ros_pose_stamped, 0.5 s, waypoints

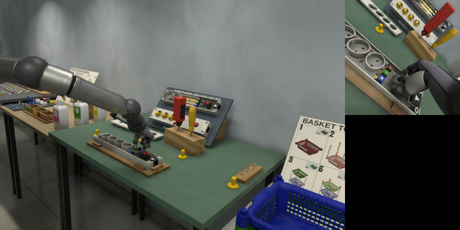R 439 -518 52, -9 16 -98, 100 0 -9, 12, tips 13 23 104, 13 56 105, 6 38 52, -9 36 47. Base. Camera -147 -1194 433, 72 64 -26, 67 -74 5
pose: {position: {x: 0.4390, y: -0.5182, z: 0.0516}, orientation: {x: -0.706, y: -0.702, z: -0.024, w: 0.091}}
gripper: {position: 0.0118}
thumb: {thumb_x: 0.0129, thumb_y: 0.0229, thumb_z: 0.1043}
index: {index_x: 0.0130, index_y: 0.0564, index_z: 0.1055}
middle: {middle_x: 0.0057, middle_y: 0.0383, middle_z: 0.0525}
ring: {ring_x: -0.0085, ring_y: 0.0360, ring_z: 0.0468}
base: {forward: 0.0000, left: 0.0000, turn_left: 0.000}

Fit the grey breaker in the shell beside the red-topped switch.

pose: {position: {x: 0.4393, y: -0.5170, z: 0.0455}, orientation: {x: -0.708, y: -0.706, z: -0.011, w: 0.024}}
gripper: {position: 0.0000}
thumb: {thumb_x: 0.0139, thumb_y: 0.0349, thumb_z: 0.1010}
index: {index_x: 0.0144, index_y: 0.0444, index_z: 0.1016}
middle: {middle_x: 0.0057, middle_y: 0.0375, middle_z: 0.0534}
ring: {ring_x: -0.0085, ring_y: 0.0351, ring_z: 0.0475}
base: {forward: 0.0000, left: -0.0001, turn_left: 0.000}
